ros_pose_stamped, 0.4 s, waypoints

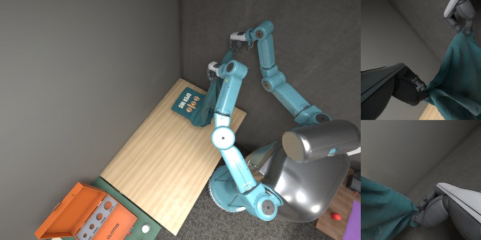R 612 -336 610, 8 0 -100, 100 -3 9, 0, tips 15 28 124, 21 43 123, 4 44 124. L 560 -95 623, 11 -1 -99, -98 16 -11, 0, tips 16 -35 124, 22 -50 125, 4 -46 125. Base. Camera 256 446 1385, 30 -29 -91, -72 -69 -2
right_pose: {position: {x: 0.6117, y: -0.3361, z: 0.6104}, orientation: {x: 0.719, y: 0.694, z: 0.029, w: 0.031}}
right_gripper: {position: 0.0001}
right_thumb: {thumb_x: 0.0149, thumb_y: 0.0283, thumb_z: 0.1235}
right_index: {index_x: 0.0205, index_y: 0.0430, index_z: 0.1229}
right_middle: {middle_x: 0.0045, middle_y: 0.0436, middle_z: 0.1237}
left_pose: {position: {x: 0.5601, y: -0.0949, z: 0.6226}, orientation: {x: -0.645, y: 0.762, z: -0.040, w: 0.036}}
left_gripper: {position: 0.0000}
left_thumb: {thumb_x: 0.0164, thumb_y: -0.0347, thumb_z: 0.1242}
left_index: {index_x: 0.0217, index_y: -0.0496, index_z: 0.1255}
left_middle: {middle_x: 0.0037, middle_y: -0.0458, middle_z: 0.1250}
base: {forward: 0.0000, left: 0.0000, turn_left: 0.000}

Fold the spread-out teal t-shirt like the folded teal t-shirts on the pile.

right_pose: {position: {x: 0.6116, y: -0.3364, z: 0.6102}, orientation: {x: 0.719, y: 0.694, z: 0.029, w: 0.031}}
right_gripper: {position: 0.0002}
right_thumb: {thumb_x: 0.0202, thumb_y: 0.0686, thumb_z: 0.1045}
right_index: {index_x: 0.0173, index_y: 0.0207, index_z: 0.1091}
right_middle: {middle_x: 0.0050, middle_y: 0.0334, middle_z: 0.1167}
left_pose: {position: {x: 0.5599, y: -0.0948, z: 0.6228}, orientation: {x: -0.645, y: 0.763, z: -0.040, w: 0.036}}
left_thumb: {thumb_x: 0.0210, thumb_y: -0.0755, thumb_z: 0.1020}
left_index: {index_x: 0.0165, index_y: -0.0200, index_z: 0.1076}
left_middle: {middle_x: 0.0058, middle_y: -0.0328, middle_z: 0.1167}
base: {forward: -0.0002, left: 0.0000, turn_left: 0.000}
